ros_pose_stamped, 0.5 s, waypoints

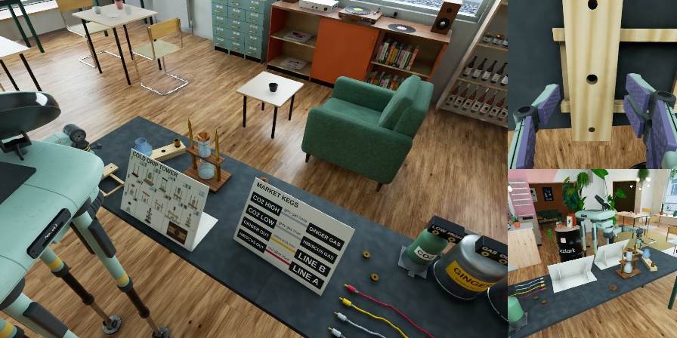R 549 246 54, 0 0 -100, -40 -92 0, 74. Base. Camera -277 -674 1073, 71 10 -69, 19 -98 5
pose: {position: {x: 0.5487, y: 0.2461, z: 0.0545}, orientation: {x: 0.979, y: -0.203, z: -0.001, w: 0.002}}
gripper: {position: 0.0742}
base: {forward: 0.0000, left: 0.0000, turn_left: 0.000}

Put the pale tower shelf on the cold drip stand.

pose: {position: {x: 0.5491, y: 0.2457, z: 0.0351}, orientation: {x: 0.978, y: -0.207, z: 0.001, w: -0.001}}
gripper: {position: 0.0208}
